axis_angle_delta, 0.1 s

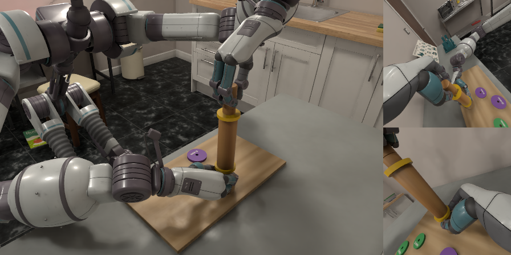R 824 -21 885, -15 87 -46, 98 17 1, 11, tips 22 35 153, 23 78 155, 9 56 79. L 821 -11 1107, 0 0 -100, -2 100 0, 18, tips 22 -38 153, 33 -81 154, 9 -72 154. Camera 1158 -514 1411, -56 62 -55, 73 68 2

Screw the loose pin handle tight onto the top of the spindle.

right position: 0.1 0.0 -0.1; rotation: -0.38 0.91 0.17 0.3; gripper: 0.0; thumb: 0.4 3.2 -1.1; index: 0.5 -2.8 -1.0; middle: 0.0 0.0 0.0
left position: 0.0 0.0 -0.2; rotation: 0.50 0.41 0.76 0.4; gripper: 0.3; thumb: 0.0 -0.7 -0.2; index: 0.0 0.4 -0.1; middle: -0.1 0.3 -0.1
